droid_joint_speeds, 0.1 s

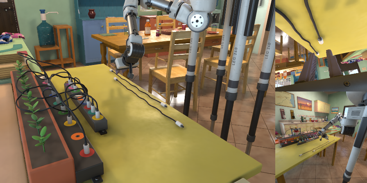R joints 56 112 -124 131 70 -98 -15, 584 -191 70, 0 -77 -64, 100 -1 0, 24. Torso joints 671. Base. Camera 1079 862 434, -46 -80 -38, -87 49 1

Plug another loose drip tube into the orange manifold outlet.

[0.08, -0.07, -0.19, -0.09, -0.22, 0.14, -0.07, 0.78, -0.003, 0.000, 0.000, 0.00]
